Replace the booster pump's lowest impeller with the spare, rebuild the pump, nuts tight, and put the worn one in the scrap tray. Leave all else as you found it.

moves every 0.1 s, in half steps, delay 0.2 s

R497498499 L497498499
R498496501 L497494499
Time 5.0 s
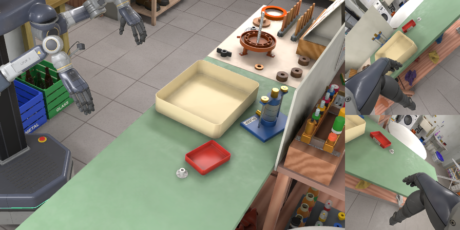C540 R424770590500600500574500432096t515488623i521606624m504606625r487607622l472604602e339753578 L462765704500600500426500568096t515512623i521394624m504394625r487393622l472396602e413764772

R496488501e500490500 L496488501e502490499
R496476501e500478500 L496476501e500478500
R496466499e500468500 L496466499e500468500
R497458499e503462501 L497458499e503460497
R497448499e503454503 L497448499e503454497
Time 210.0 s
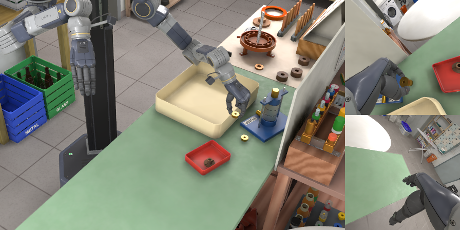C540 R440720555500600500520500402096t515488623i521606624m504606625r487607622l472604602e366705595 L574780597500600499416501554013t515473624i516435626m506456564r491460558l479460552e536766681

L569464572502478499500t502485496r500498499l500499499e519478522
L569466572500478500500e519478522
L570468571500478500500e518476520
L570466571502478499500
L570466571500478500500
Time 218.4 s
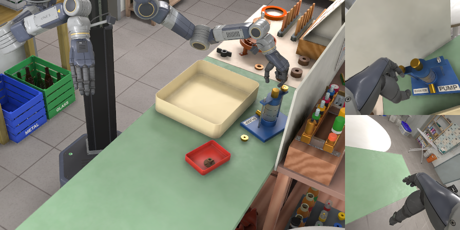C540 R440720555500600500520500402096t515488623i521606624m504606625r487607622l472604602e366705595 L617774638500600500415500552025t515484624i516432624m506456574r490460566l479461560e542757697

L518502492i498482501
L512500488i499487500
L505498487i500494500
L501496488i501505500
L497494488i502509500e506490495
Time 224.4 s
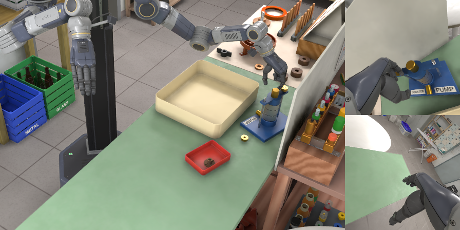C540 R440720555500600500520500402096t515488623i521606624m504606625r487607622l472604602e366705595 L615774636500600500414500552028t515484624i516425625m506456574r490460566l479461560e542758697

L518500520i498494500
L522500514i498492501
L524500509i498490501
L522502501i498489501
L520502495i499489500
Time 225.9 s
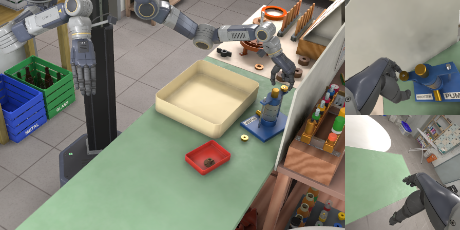C540 R441720555500600500520500402096t515488623i521606624m504606625r487607622l472604602e366705594 L623774635500600500414500551033t515484624i514417625m506456574r490460566l479461560e545754694

hold
Li502513499
Li502514499
Li503514499
L488498499i503515499
L481498493i503516498
L474498488i502517498
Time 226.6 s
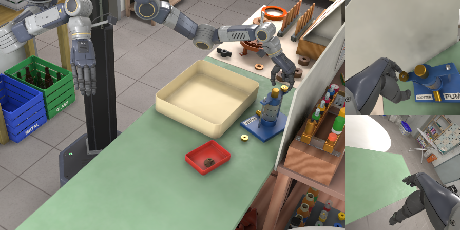C540 R441720555500600500520500402096t515488623i521606624m504606625r487607622l472604602e366705595 L623774635500600500414501551032t515484624i514418626m506456574r490460566l479461560e545754694

L470498492i502518498
L470498501i501518498
L476498509e494506511
L483500510i499499500
L485502511i498490501
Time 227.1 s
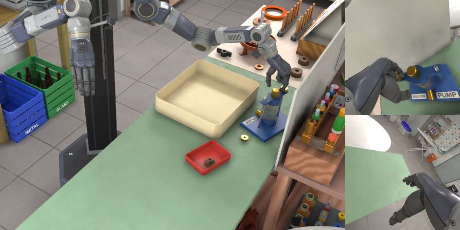C540 R440720555500600500520500402096t515488623i521606624m504606625r487607622l472604602e366705595 L618774632500600500414500552024t515484624i517434624m506456574r490460566l479461560e543756694

L488500512i498488501
L493498514i499491501
L497496517
L503496521i499496500
L508498523i499497500
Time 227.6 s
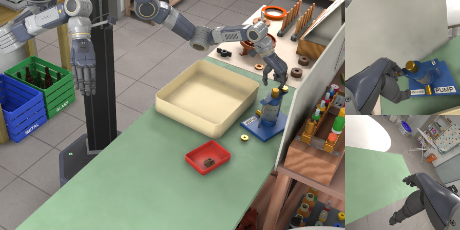C540 R440720555500600500520500402096t515488623i521606624m504606625r487607622l472604602e366705595 L615775635500600500414500552029t515484624i516424625m506456574r490460566l479461560e542758697

L517500523
L522500519i498494501
L524500513
L523502507i497489501
L522502499i498488501
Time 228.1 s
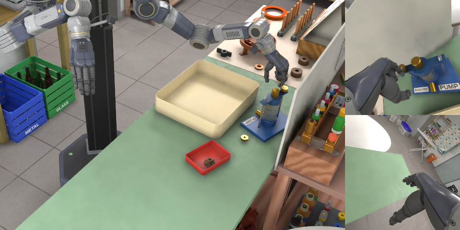C540 R440720556500600500520500402096t515488623i521606624m504606625r487607622l472604602e366705595 L618774640500600500415500552027t515484624i516429625m506456574r490460566l479461560e542757698

L519502493i499488500
L512500488i500491500
L508496488
L501496488i501504500
L496496486i501507500
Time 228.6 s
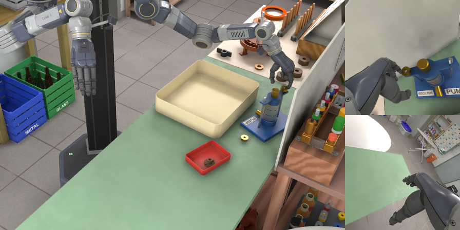C540 R441720555500600500520500402096t515488623i521606624m504606625r487607622l472604602e366705595 L624775639500600500414500552033t515484624i514415626m506456574r490460566l479461560e544755696

L492496484
L487498482i501507500
L481498482i502507500
L474498486i502509499
L471498489i503511499
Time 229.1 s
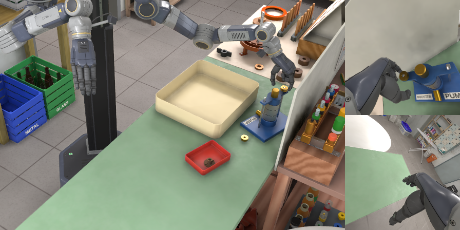C540 R441720555500600500520500402096t515488623i521606624m504606625r487607622l472604602e366705595 L623775635500600500414500551033t515484624i513416626m506456574r490460566l479461560e545754694

L471498496i502513499
L474498505i501513499
L479498512
L484500512
L488500512i499496501e497502512
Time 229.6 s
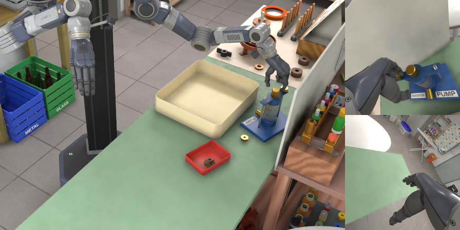C540 R440720555500600500520500402096t515488623i521606624m504606625r487607622l472604602e366705595 L617774633500600500414500552027t515484624i516428625m506456574r490460566l479461560e543757694

L494498516i499494501
L497496517i499494501
L502498519
L508500523i499496500
L516500521
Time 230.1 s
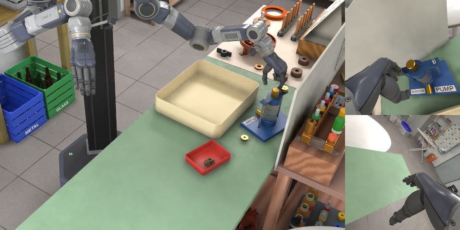C540 R440720555500600500520500402096t515488623i521606624m504606625r487607622l472604602e366705595 L615774636500600500415500552028t515484624i516425625m506456574r490460566l479461560e541758697

L522500519i498494500
L524500513i498491500
L523502507i498489500
L521502497i498488501
L518500492
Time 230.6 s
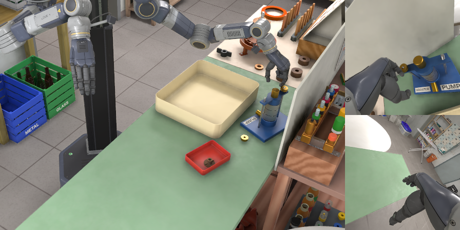C540 R440720556500600500520500402096t515488623i521606624m504606625r487607622l472604602e366705594 L619774641500600500414500552027t515484624i515428625m506456574r490460566l479461560e542757699

L512498488i499492500
L508496488i500498500
L500496487i501504500
L496496486i501506500
L493498485i501506500
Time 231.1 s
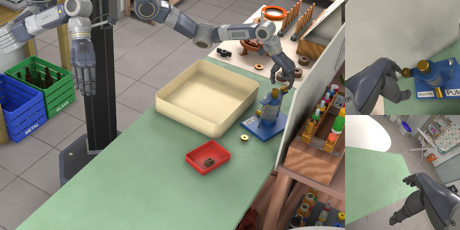C540 R441720555500600500520500402096t515488623i521606624m504606625r487607622l472604602e366705595 L624775639500600500414500552033t515484624i513416625m506456574r490460566l479461560e544754696

L490498483i502506500
L487498486i502507500
Li503508500
Li503509500
Li503510499
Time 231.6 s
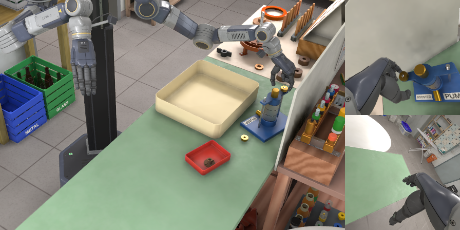C540 R441720555500600500520500402096t515488623i521606624m504606625r487607622l472604602e366705594 L623775635500600500414500551033t515484624i513417625m506456574r490460566l479461560e545754694

Li502511499
Li502512499
Li501513499
L489498501i501514499
L482498495i501515499
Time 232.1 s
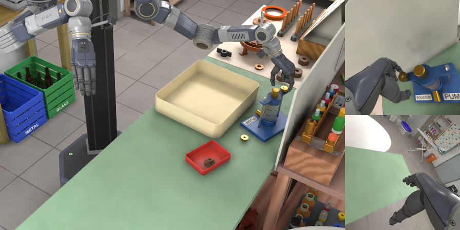C540 R441720555500600500520500402096t515488623i521606624m504606625r487607622l472604602e366705595 L623775635500600500414500551032t515484624i515417625m506456574r490460566l479461560e545754694

L476498491i502516499
L471498494i502517498
L471498500i501517498
L476498509i500513498
L481498511i499503500
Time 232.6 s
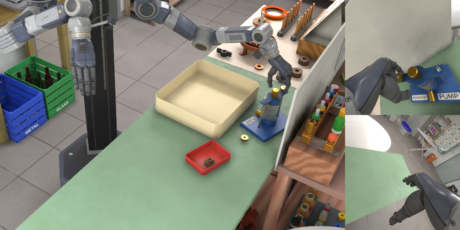C540 R440720555500600500520500402096t515488623i521606624m504606625r487607622l472604602e366705595 L620775632500600500415500552030t515484624i517423626m506456574r490460566l479461560e544755693

L485500511i498492501
L490500511i498489501
L494498516i499490501e500500513
L498496519
L504498522i499496500
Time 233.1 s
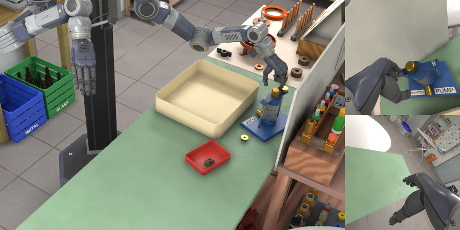C540 R441720555500600500520500402096t515488623i521606624m504606625r487607622l472604602e366705595 L615775635500600500414500552028t515484624i515426625m506456574r490460566l479461560e541758696

L510500522i499496500
L518500520
L522500519i498493501
L524500513i498490501
L525502506i498488501
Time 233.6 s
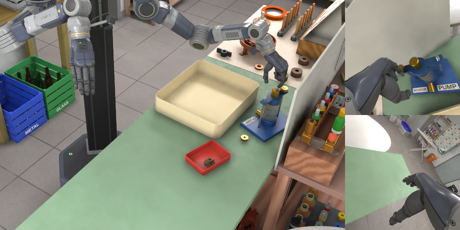C540 R440720555500600500520500402096t515488623i521606624m504606625r487607622l472604602e366705595 L617774639500600500415500552027t515484624i516429624m506456574r490460566l479461560e542758698

L522502496i498488501
L517500490i499489500
L511498486
L506496489
L499496489i501504500
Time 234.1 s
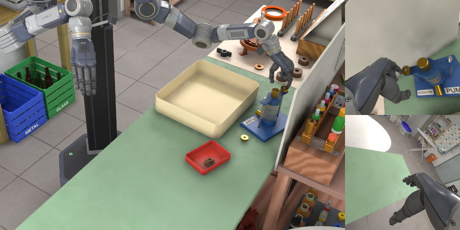C540 R441720555500600500520500402096t515488623i521606624m504606625r487607622l472604602e366705594 L623775640500600500414500552033t515484624i514416626m506456574r490460566l479461560e544755697

L496496486i501506500
L492498484i501507500
L492498484500494500500i501507500
L500498485500480500500i502508500
L508498488500470500500i502508500
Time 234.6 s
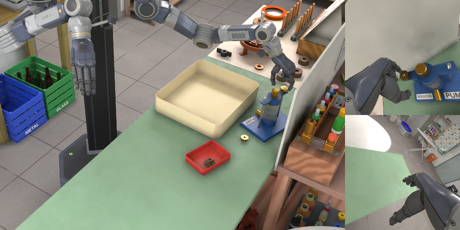C540 R441720555500600500520500402096t515488623i521606624m504606625r487607622l472604602e366705595 L624775636500600500414500551033t515484624i514417625m506456574r490460566l479461560e545754694

L511498490500466500500i502507500
L510498493500462500500i501504500
L505498497500456500500i500499500e507488477
L500498500502460499500i499496500
L498498501501478497500
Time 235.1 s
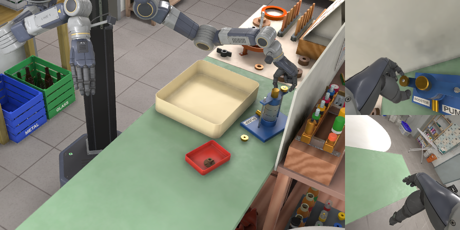C540 R440720555500600500520500402096t515488623i521606624m504606625r487607622l472604602e366705595 L626775632499600500402499521028t515484624i516426625m506456574r490460566l479461560e546752688

hold
L497498503500500500500
hold
Lt500495500i500505500
hold
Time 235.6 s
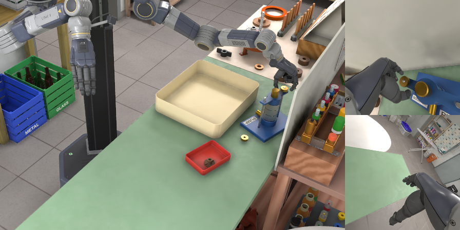C540 R440720555500600500520500402096t515488623i521606624m504606625r487607622l472604602e366705595 L627775632500600500400500507030t515484624i515422625m506456574r490460566l479461560e547751686

Li500505500
Lt500496500i500505500
Li500505500
Lt500497500i500505500
Lt500497500i500505500
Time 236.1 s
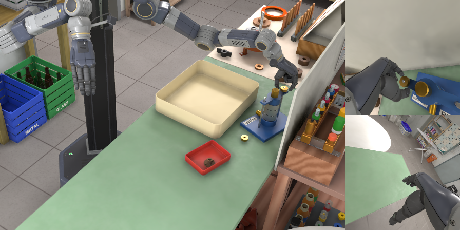C540 R440720555500600500520500402096t515488623i521606624m504606625r487607622l472604602e366705595 L627775632500600500400500507021t515478624i515429625m506456574r490460566l479461560e547751686

Lt500496500i500505500
Lt500496500i499500500
Lt500496500
Lt500499500i500505499
L496498502t501494498i502512497m500500498r500500498l500500499
Lt501489497i502517496m500500497r500500497l500500497
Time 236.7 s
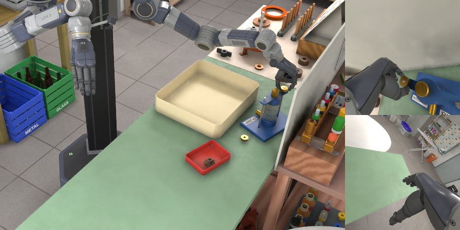C540 R440720555500600500520500402096t515488623i521606624m504606625r487607622l472604602e366705595 L627775632500600500400500507015t515474624i515432626m506456574r490460566l479461560e547751686

Lt501487496i502517495m500500497
L496498502500510500500t501487497m500500497r500500497l501500497
L495498503500536500500m500500497r500500497l501499498
L495498503498558501500m500500497l501499498
L496498502498566501500m500500497r500500497l500500498
L496498502500566500500
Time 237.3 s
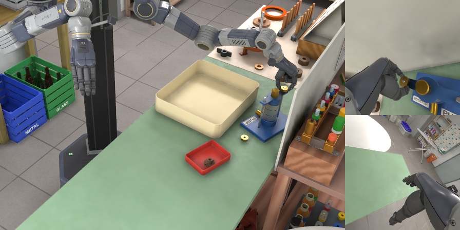C540 R440720555500600500520500402096t515488623i521606624m504606625r487607622l472604602e366705595 L627775632500600500402500519013t515473624i515434625m506456570r490460562l479461556e546752688

L496498502500566500500t500488497m500500497r500499497l500500498
L496498502498556501500e511476504
L496496502497532499500m500500497l500499498
Lr499499498
hold
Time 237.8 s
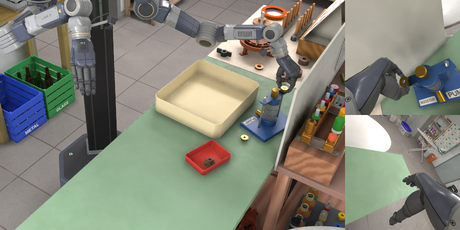C540 R440720555500600500520500402096t515488623i521606624m504606625r487607622l472604602e366705595 L627775632500600500427500568013t515473624i515434625m506456566r491460558l479460553e548749691

Lm500499499r499499499l500499499
Lt500493498i502510498r500499500
Lt500499500i500502500m500500501r500500501l500500501
Lt500501500i500499500m500501501l500501501
L496496502t500502500i500498500
Lt500503500i500497500
L496496502t500506500i500494500m500500501r500501501l501500501
L496492502t500506500i500493499m500500505r500501504l500500503
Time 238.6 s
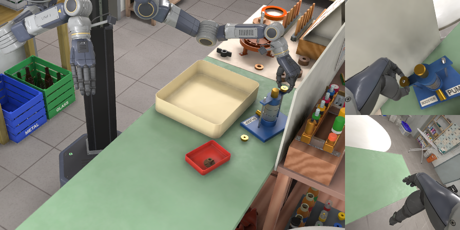C540 R440720555500600500520500402096t515488623i521606624m504606625r487607622l472604602e366705595 L627775632500600499433501574016t515475624i515431626m506456564r490459557l478460552e548748692

L496482502m500500506l501501503
L496466500i500498500m500500506
L489448494500498500500m500500505r500500502l500500502
L471440485t500501500m500500504r500500502l500500502
L445452468500498500500r500500502
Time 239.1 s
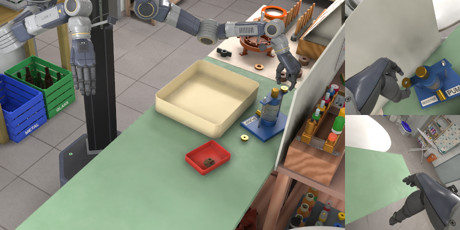C540 R440720555500600500520500402096t515488623i521606624m504606625r487607622l472604602e366705595 L626770632500600499433500574026t515481624i515424625m506456571r490460561l479460555e549747692

L426470455500496500500r500500502l501500502
L415490449501496502500r500500502e490524492
L411504446501496502500r500500502l500500502e487526491
L413510445500496500500r500500502
L415516445500496500500
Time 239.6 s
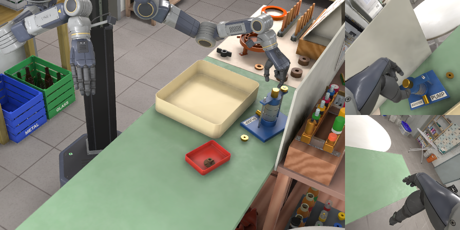C540 R440720555500600500520500402096t515488623i521606624m504606625r487607622l472604602e366705595 L611761622500600500431500572026t515482624i515425626m507457574r490460564l479460558e547749691

L418526446l501501501
L426540446500498500500
L442560452500496500500e476534482
L462578460500496500500e473534490
L485590472500496500500e472534493
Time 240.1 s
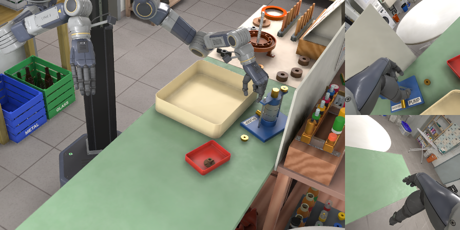C540 R440720555500600500520500402096t515488623i521606624m504606625r487607622l472604602e366705595 L587770605500600500428500569026t515482624i515425626m507457574r490460566l479461560e542759685

L502598481e471532496
L509600485500498500500e473528495
L507590490500496500500e476524496
L504574494e481518498
L501550497
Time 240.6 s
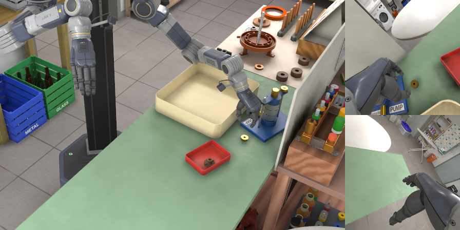C540 R441720555500600500520500402096t515488623i521606624m504606625r487607622l472604602e366705594 L585797598500600501426499567026t515482624i515425626m507457574r490460566l479461560e534768684

L500522500
L499504503
hold
hold
hold
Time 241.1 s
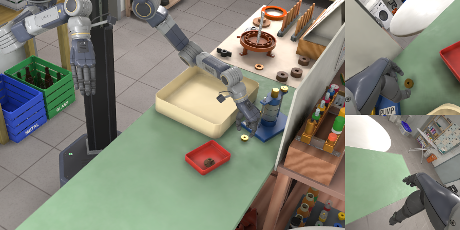C540 R440720555500600500520500402096t515488623i521606624m504606625r487607622l472604602e366705595 L586806597500600500425500566026t515482624i515425626m507457574r490460566l479461560e531770683

hold
hold
L499496503
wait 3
L498510501
L498524501
L498528501
L499524503
L499518503
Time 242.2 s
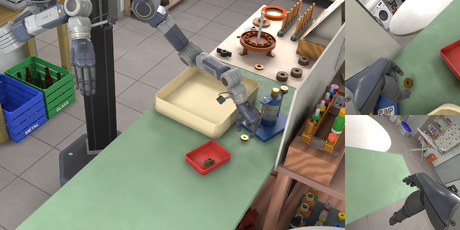C540 R440720555500600500520500402096t515488623i521606624m504606625r487607622l472604602e366705595 L586809597500600500425500566026t515482624i515425626m507457574r490460566l479461560e530771683

L498514501
L496508502
hold
L499496503499498498500
hold
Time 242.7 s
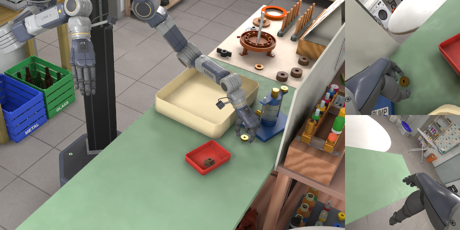C540 R440720555500600500520500402096t515488623i521606624m504606625r487607622l472604602e366705595 L586814597500600500425499566026t515482624i515425626m507457574r490460566l479461560e529772683

hold
Lt500496500i500505500
Li500506500
Lt500496500i500506500
Lt500496500i500506500
